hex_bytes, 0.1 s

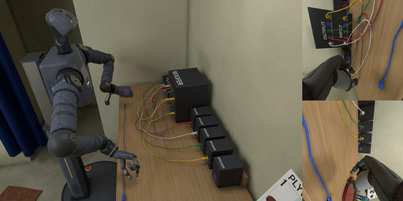R -146 848 706, 27 69 -68, 93 0 37, 6, tips 15 31 125, 15 62 126, 7 43 74, -10 41 66, -21 39 59. L -223 824 1397, 14 69 71, -98 -1 21, 6, tips 15 -31 125, 15 -62 125, 6 -43 75, -10 -40 66, -21 -39 60. Base. Camera 915, -4 53 85, 100 7 0

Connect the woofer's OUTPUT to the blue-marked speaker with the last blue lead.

7B773D89387A8288A5EE880080080080080080080080080080080080080080080085187E85879681C760EF0800800800800800800800800800800800800800800800800800800
